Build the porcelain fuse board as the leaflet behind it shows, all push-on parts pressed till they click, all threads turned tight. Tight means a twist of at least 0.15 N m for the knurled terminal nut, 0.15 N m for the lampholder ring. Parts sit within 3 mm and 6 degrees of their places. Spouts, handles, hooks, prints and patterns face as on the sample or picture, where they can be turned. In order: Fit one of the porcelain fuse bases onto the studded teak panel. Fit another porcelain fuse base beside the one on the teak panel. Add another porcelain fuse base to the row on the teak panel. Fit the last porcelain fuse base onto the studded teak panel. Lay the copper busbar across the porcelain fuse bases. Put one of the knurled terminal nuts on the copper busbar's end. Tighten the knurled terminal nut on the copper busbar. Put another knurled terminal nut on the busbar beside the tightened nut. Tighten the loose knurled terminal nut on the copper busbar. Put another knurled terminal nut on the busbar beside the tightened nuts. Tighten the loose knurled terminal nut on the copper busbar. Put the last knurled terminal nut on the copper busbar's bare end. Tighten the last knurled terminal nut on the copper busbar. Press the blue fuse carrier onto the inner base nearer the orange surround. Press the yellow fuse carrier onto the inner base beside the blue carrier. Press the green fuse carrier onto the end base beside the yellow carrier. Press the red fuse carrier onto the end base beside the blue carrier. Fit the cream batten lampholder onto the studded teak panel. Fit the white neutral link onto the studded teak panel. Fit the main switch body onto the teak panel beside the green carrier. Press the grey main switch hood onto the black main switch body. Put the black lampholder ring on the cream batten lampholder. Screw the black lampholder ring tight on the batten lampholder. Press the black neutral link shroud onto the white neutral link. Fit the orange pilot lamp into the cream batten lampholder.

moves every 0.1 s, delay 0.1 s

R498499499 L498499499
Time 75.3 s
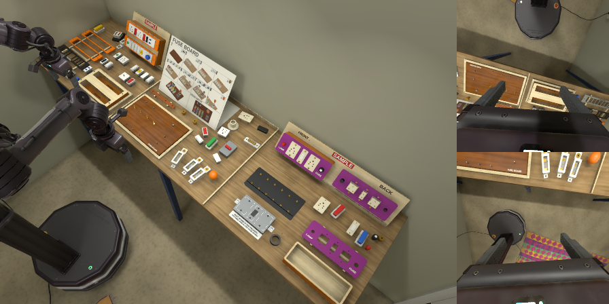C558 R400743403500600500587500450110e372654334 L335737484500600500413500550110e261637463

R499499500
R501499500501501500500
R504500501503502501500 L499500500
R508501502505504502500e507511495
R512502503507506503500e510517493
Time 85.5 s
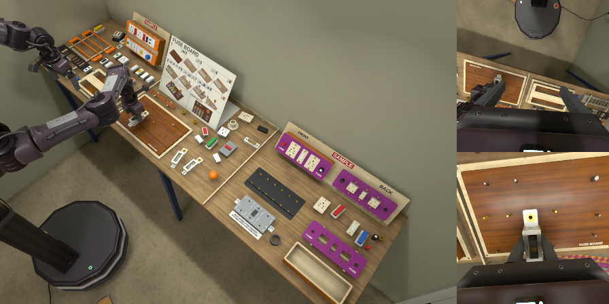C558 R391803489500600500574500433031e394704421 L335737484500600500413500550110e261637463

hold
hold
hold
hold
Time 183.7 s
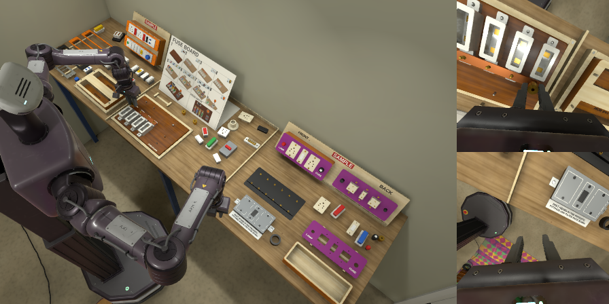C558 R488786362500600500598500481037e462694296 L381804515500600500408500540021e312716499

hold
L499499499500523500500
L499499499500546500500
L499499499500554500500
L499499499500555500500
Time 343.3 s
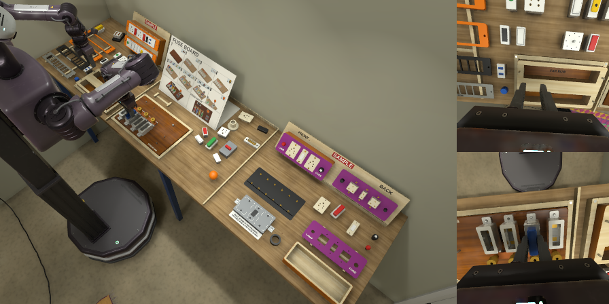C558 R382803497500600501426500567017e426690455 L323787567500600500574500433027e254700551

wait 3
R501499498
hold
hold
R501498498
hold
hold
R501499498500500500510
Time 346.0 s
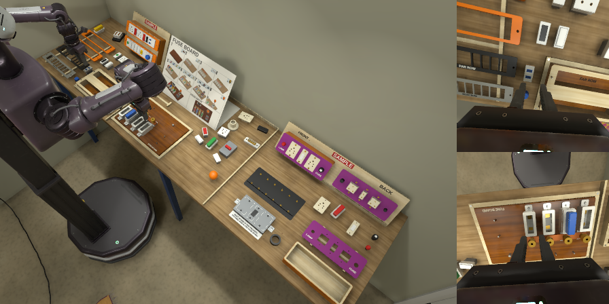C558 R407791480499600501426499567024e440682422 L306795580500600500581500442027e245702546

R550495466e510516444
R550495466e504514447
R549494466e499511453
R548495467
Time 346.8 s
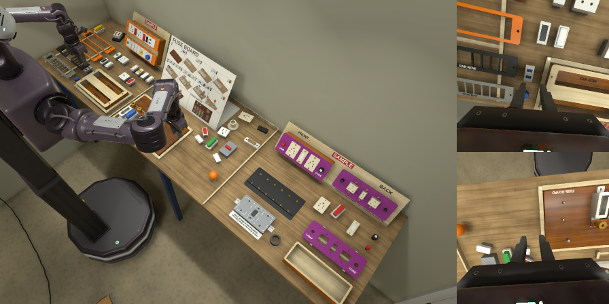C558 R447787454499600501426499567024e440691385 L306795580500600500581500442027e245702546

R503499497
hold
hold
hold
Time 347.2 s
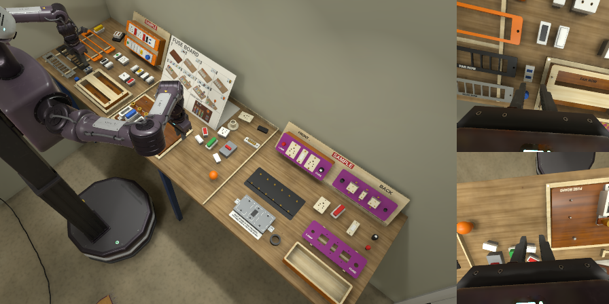C558 R449787453499600500426499567024e440691384 L306796580500600500581500442027e245702546

hold
R499500500
R498500501
hold
hold
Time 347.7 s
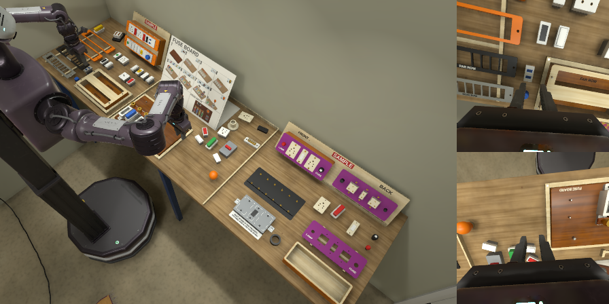C558 R448787453499600500426499567024e440691385 L306795580500600500581500442027e245702546

hold
B500504497
B498514487
B497527472
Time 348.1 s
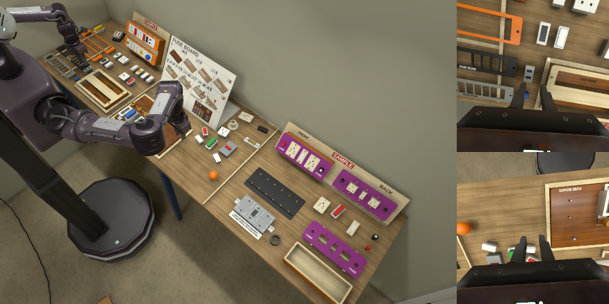C558 R447787452499600500427499568024e438691384 L307795581500600500580500440027e245702548

B496539460
B496548453
B496551449
B496549450
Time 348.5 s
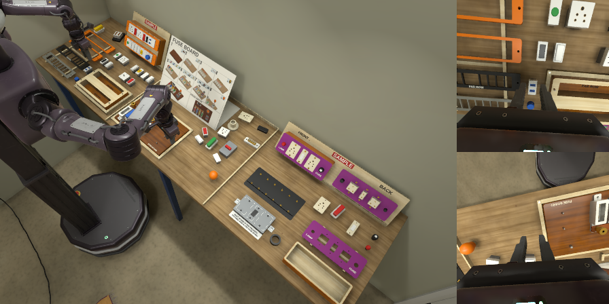C558 R433786447500600500437499578024e415691380 L311796594500600500571500430027e246702569

B497543456
B497533466
R502501496 B498520479
R501500496500500500500 B499508491
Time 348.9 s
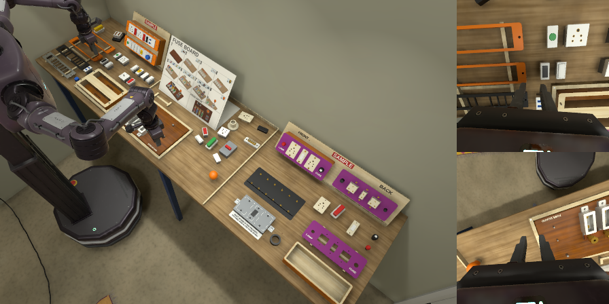C558 R422787444499600500446500584024e397691379 L317796603500600500563500423027e250702585

R501500496 B496509489
B491521475
B486536458
B483546449
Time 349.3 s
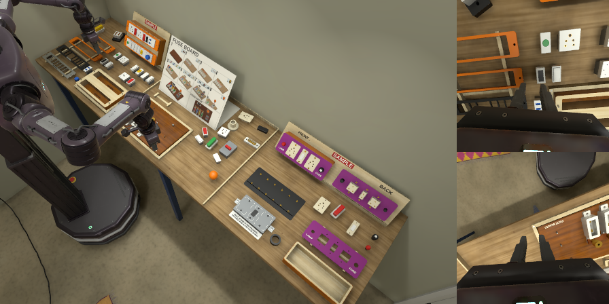C558 R415788438499600501452499588024e383691377 L322795604500600501558501418027e251702593

B482551445
B482549447
B485542453
B489530465
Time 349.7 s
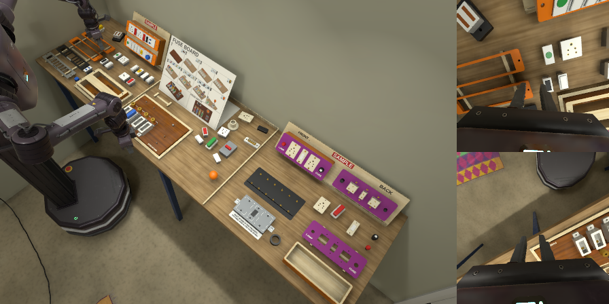C558 R391786435500600500466500594024e353691377 L325796614501600500544499410027e257702611

B494515481
hold
hold
hold
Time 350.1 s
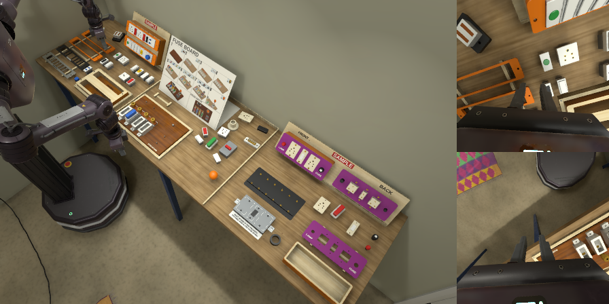C558 R388787432499600500470500595024e346691377 L328795613500600500541500409027e259702614

hold
hold
hold
hold
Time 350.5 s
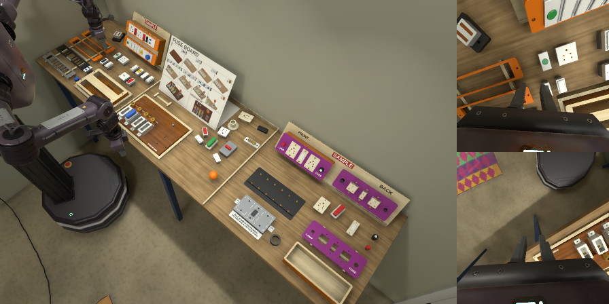C558 R387787433500600500469500595024e346691377 L328796614500600500541500409027e258702614

hold
hold
L493499513500498500500
L485499529500495500500
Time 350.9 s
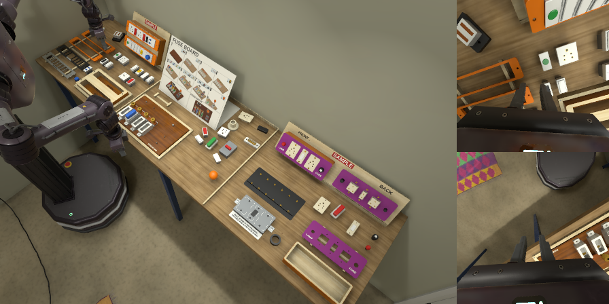C558 R388787432499600500470500595024e346691377 L327795616500600500542500409027e257703614

L479499542500492500500
L475500551500491500500
L474500554500491500500
L475499554500491500500
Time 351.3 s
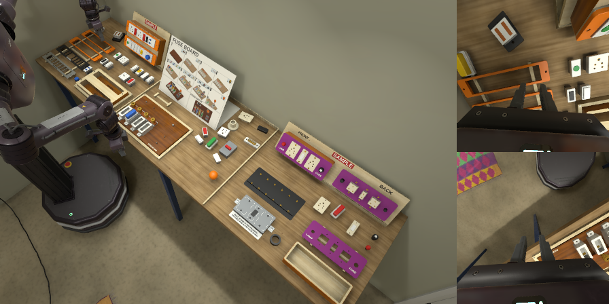C558 R387787433500600500470500595024e346691377 L317796637500600499553500415027e251703614

L475499554501490500500
L475499554501490500500
L475500552501491500500
L477502548500492500500
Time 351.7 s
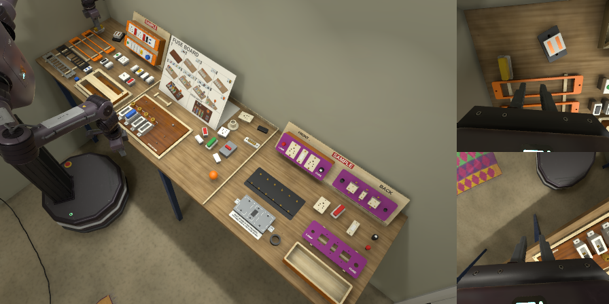C558 R387787433500600500470500595024e346691377 L307796661500600500565500424027e254704614

L483506534500494500500
L490510519501496500500e518501501
L495507508
hold
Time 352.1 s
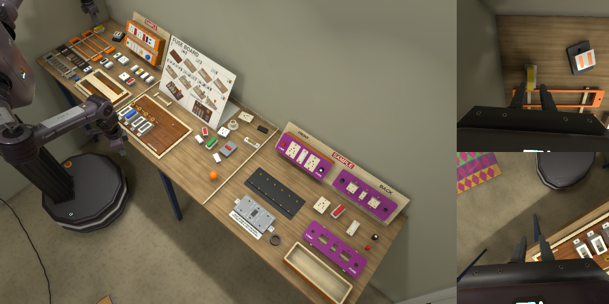C558 R388787433500600500470500595024e346691377 L302799672500600499570499428027e261704614

hold
hold
hold
hold
L500499498
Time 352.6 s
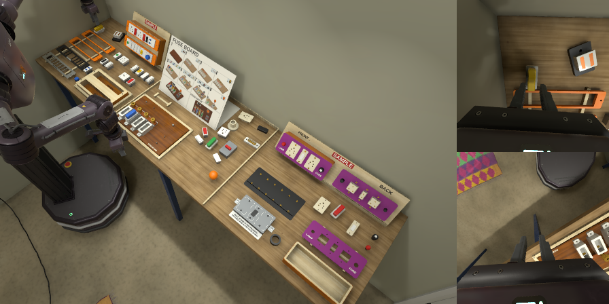C558 R387787433500600500470500595024e346691377 L302799672500600500570500428027e261704614

L500499497
hold
hold
hold
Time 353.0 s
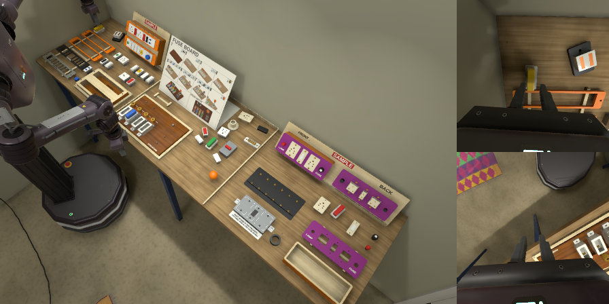C558 R387787433500600500470500595024e346691377 L302799671500600500570500428027e261704614

L499500499500499500500
L498502500500498500500
L498503501500497500500
L498504501500496500500
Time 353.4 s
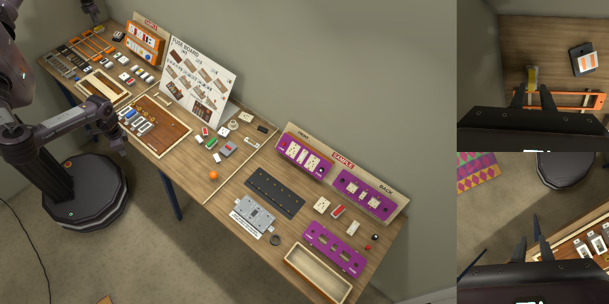C558 R387787433500600500470500595024e346691377 L301801672500600500572500430027e262705614

L499504500
L499504499
L499504498
L499504498
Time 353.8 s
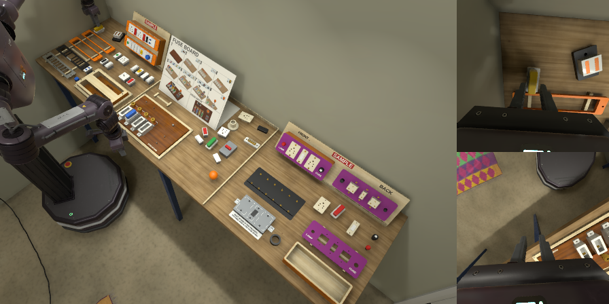C558 R388787433500600500470500595024e346691377 L301803672500600500573500432027e263706614

L500504498
L500504498
L499505499
L499505499
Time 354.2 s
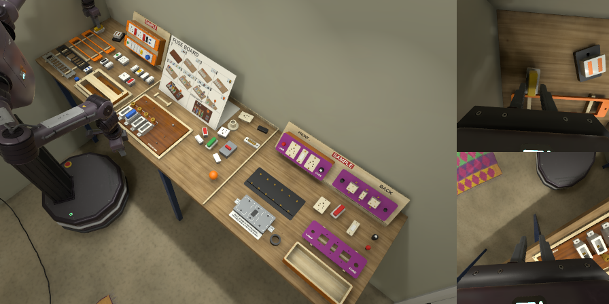C558 R387787433500600500470500595024e346691377 L301806672500600500573500432027e264707614

L499504499
L499504498
L499504498
L500504499
